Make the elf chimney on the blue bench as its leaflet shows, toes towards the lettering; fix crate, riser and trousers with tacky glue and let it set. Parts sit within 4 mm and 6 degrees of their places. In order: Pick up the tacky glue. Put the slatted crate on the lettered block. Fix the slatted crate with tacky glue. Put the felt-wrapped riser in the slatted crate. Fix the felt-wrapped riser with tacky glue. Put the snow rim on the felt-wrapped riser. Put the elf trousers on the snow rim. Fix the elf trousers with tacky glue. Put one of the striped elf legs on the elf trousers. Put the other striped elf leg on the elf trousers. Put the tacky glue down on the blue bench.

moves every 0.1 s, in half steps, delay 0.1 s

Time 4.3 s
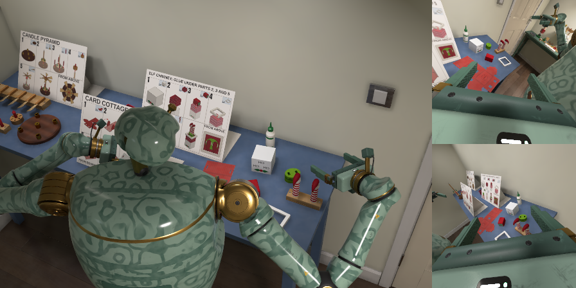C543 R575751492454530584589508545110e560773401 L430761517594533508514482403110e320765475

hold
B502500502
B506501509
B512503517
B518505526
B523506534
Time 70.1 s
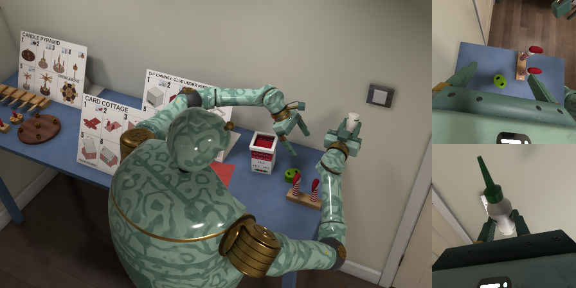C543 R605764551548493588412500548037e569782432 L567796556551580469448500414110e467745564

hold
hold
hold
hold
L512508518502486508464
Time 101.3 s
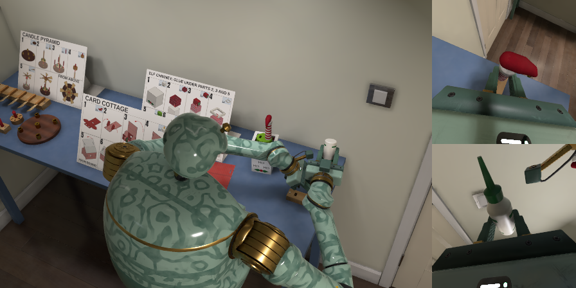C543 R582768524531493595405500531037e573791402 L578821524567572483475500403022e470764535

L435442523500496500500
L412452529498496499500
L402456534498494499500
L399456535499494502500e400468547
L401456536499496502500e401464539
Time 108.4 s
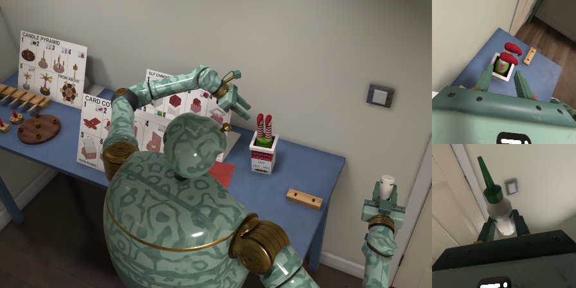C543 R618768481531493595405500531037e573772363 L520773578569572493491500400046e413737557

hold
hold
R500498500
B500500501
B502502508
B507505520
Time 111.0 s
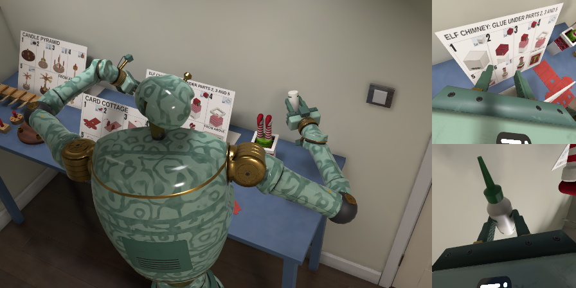C543 R559768589475493597403500475037e582772465 L421773619562572532546500411046e343737543

R504470491499494490500
R506442483497490479500
R506426480496486473500
R504426479496486473500
R501436484498488477500
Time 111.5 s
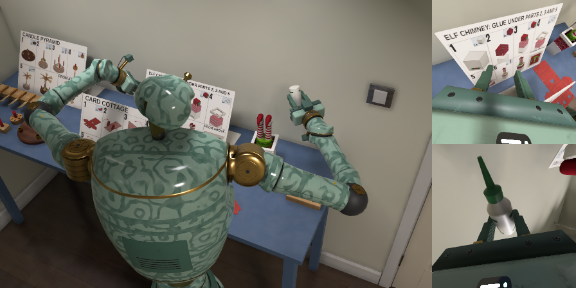C543 R561759586469498595405511469037e589757463 L421773618562572532546500411046e343737543

R498452489500490478500
R499472494512492455500
R499488497528494427500
R501496498539496411500
R501500498539498406500
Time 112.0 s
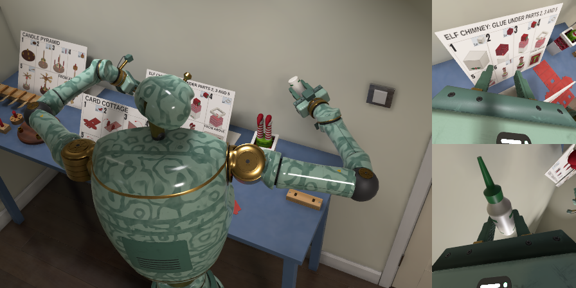C543 R561749584462505592419547464037e592743462 L421773618562572532546500411046e343737543

R500500500539498406500e497520498
R500500500539496406500
R501498498538496408500
R501500498538496408500
R501500498539496406500
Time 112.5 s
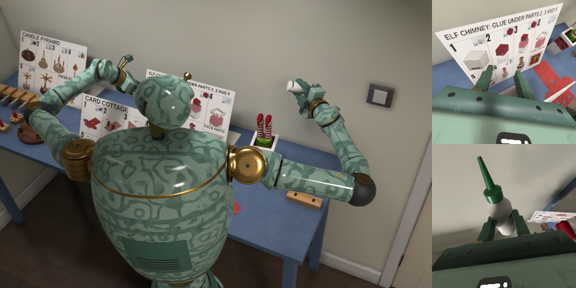C543 R562749584463504593487599490037e591748461 L421773619562572532546500411046e343737543

R501498498539496406500
R501498498537496405500
R500502500537496410500
R503524509526492434500
R510548521513486461500
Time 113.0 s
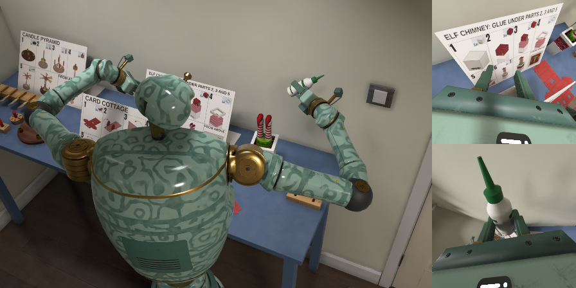C543 R562749584463505593565573522037e589754462 L421773618562572532546500411046e343737543

R513570532505480474500
R514582538505478474500
R512586536504476472500
R509586534504476472500
R504588531504476472500
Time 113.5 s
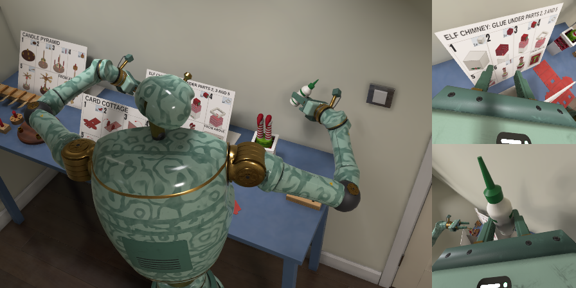C543 R564767592449510585577549541037e585768474 L421773619562572532546500411046e343737543

R497590527504478472500
R489590521502478471500
R482592517502478471500
R474592511504476472500
R467594507504476472500
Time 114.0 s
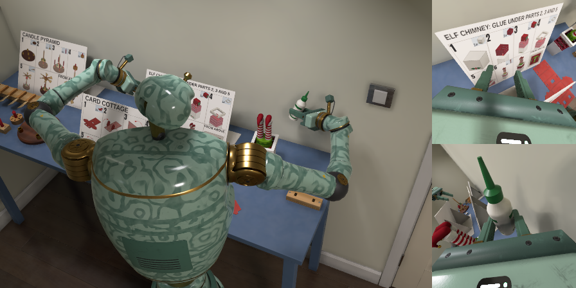C543 R562791599435522573576528559037e580774489 L421773618562572532546500411046e343737543

R463594505504476472500
R462592504504478472500
R463584502503478473500
R467576503502480475500
R477558502502486482500
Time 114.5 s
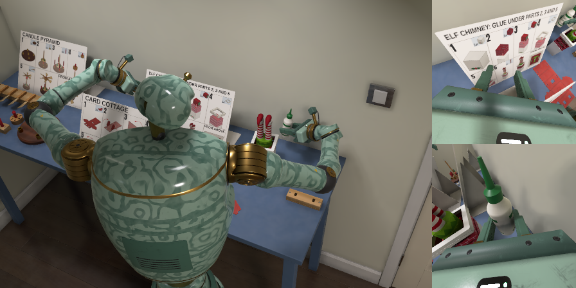C543 R552815601428536559566508575037e573778500 L421773619562572532546500411046e343737543

R483542501501490487500
R482538505
R481542511
R481544514
R484538511
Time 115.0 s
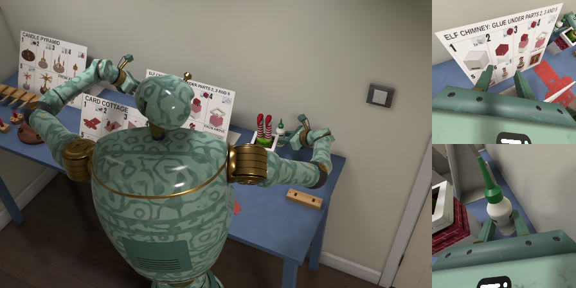C543 R547828602427543554560500580037e567781507 L421773618562572532546500411046e343737543

R490528505
R496518502
R499512502
R500510500
R501506498
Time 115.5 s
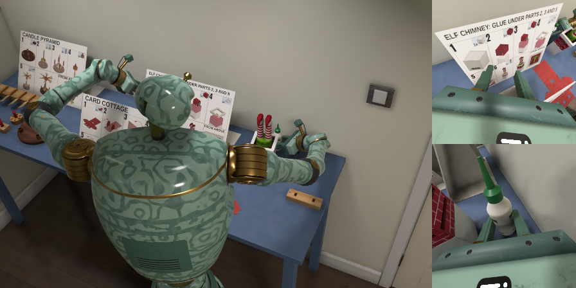C543 R545835604428543554560500580037e563782512 L421773618562572532546500411046e343737543

R501502498
hold
hold
R501502498501500498525
hold
R500500500500500500500
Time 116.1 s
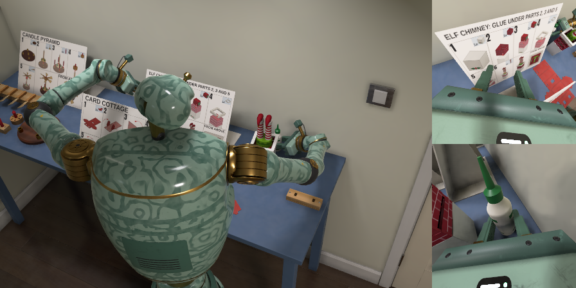C543 R545836604428543554560500580048e562782512 L421773618562572532546500411046e343737543

hold
hold
hold
hold
R520482484
R539466468
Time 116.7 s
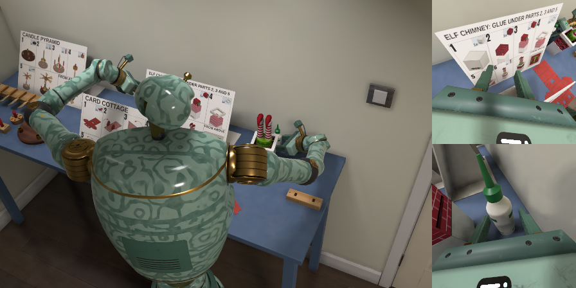C543 R545836604428543554560500580062e562782512 L421773618562572532546500411046e343737543

R553458455498500499500
R553460448498500496500
R554466435493500488500e554476428
R553470418486500481500e560464415
R550472411483498479500
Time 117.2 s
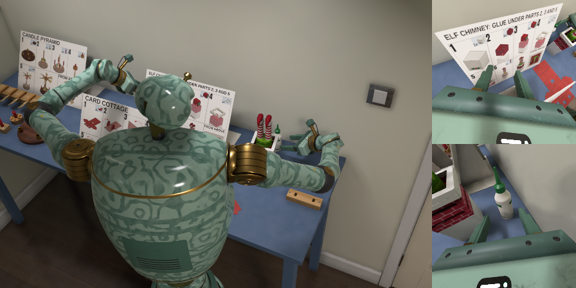C543 R557828593430548553560499580062e574778498 L421773619562572532546500411046e343737543

R548474414484498480500
R539482432486498484500
R528492449490498489500
R516496472494500494500
hold
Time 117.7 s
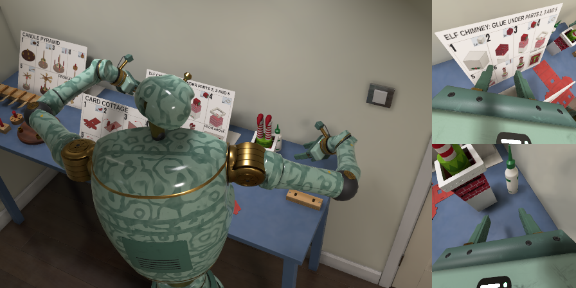C543 R568822573439564546560500580062e586765481 L421773618562572532546500411046e343737543

hold
hold
hold
hold
hold
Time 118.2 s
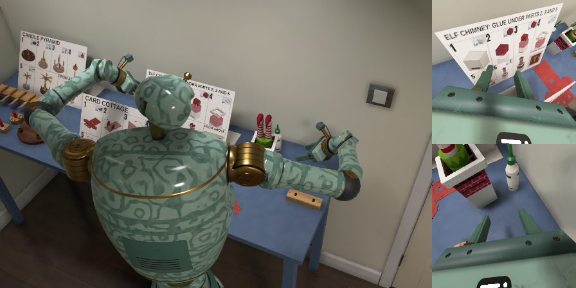C543 R569822572439565545560500580062e587764480 L421773618562572532546500411046e343737543

hold
hold
hold
hold
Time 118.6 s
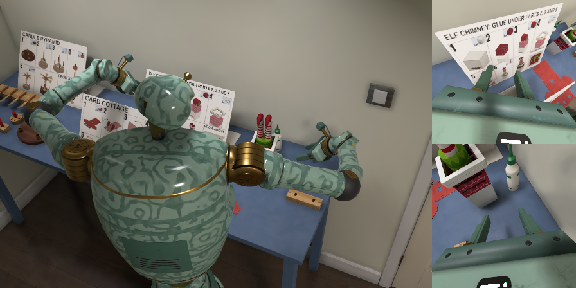C543 R569822572439565545560500580062e586764480 L421773618562572532546500411046e343737543

hold
hold
hold
hold
hold
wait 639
done
